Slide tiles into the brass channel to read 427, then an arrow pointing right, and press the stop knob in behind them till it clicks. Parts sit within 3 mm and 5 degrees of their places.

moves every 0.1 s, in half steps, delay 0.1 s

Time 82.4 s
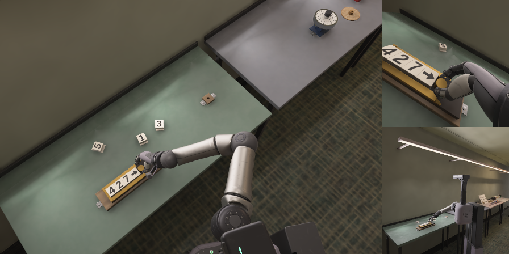C564 R444814351467590471433500575022t513522604i520557605m506557605r492534553e543744351

Rt500507499i500497499r500500498
Rt501506499r500500498
Rm500497499r500500498
Ri500498500r500501498
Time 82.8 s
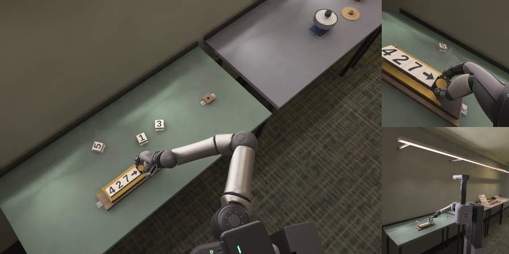C564 R444814351467590471434500575023t513521605i520557605m505557605r492534551e543744351

Rt501506499
Rt501504499i500499500m500498499r500501500
R501492497t500502500m500499500r500500501
R501490497t500499500i500501500m500501500r500499501
R504482500t500498500i500502500m500502500
R508472503t500497500i500504500m500504500
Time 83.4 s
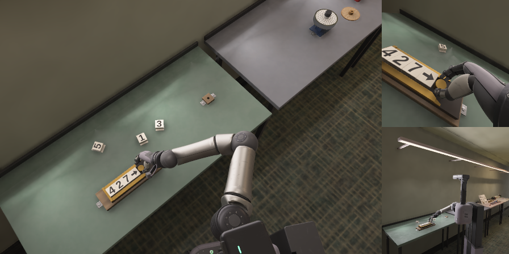C564 R444813351467590471434500575024t512520605i520557605m505557606r492535550e543743351

R515456511t500495500i500505500m500505500e522482495
R520438516t500488500i500513500m500512500r500500502e534474492
R526418520t501485500i500515500m500515500r500500504e541464489
R528406521e545458488
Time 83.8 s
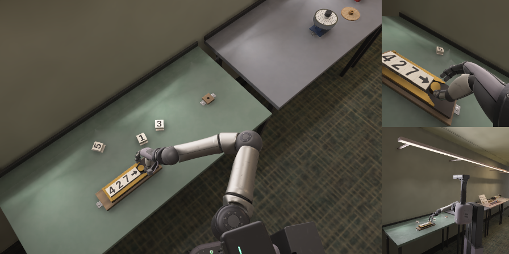C564 R446806353467590471434500575036t512515605i520563606m506564606r492534551e547740350

R526406520t500493499r500500503
R522418517
R513444510
hold
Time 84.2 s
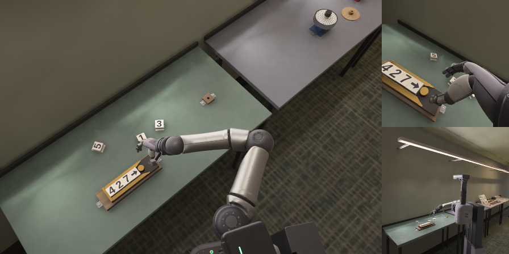C564 R451790357467590471434500575060t513503605i520575606m506576606r492534555e554734348

hold
hold
hold
hold
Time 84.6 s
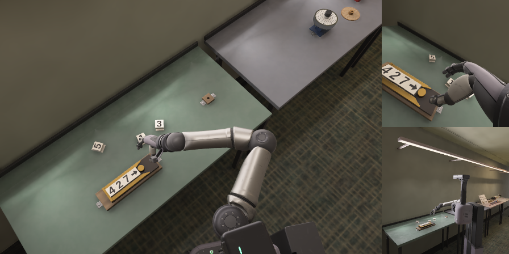C564 R452787357467590471433500575060t512503604i520575606m506576606r492534555e556732347

hold
hold
hold
hold
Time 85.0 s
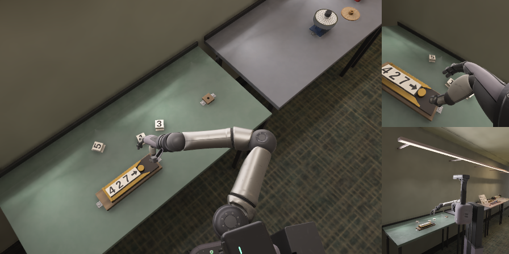C564 R452787357467590471434500575060t512503604i520575606m506576606r492534555e556732347

hold
hold
hold
hold
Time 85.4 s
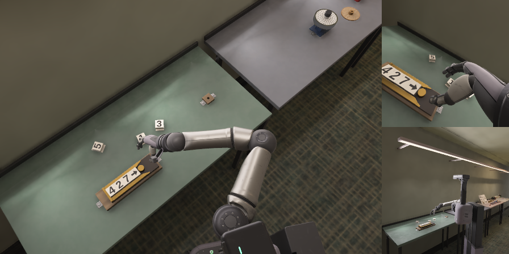C564 R452787357467590471434500575060t512503604i520575606m506576606r492534555e556732347

done
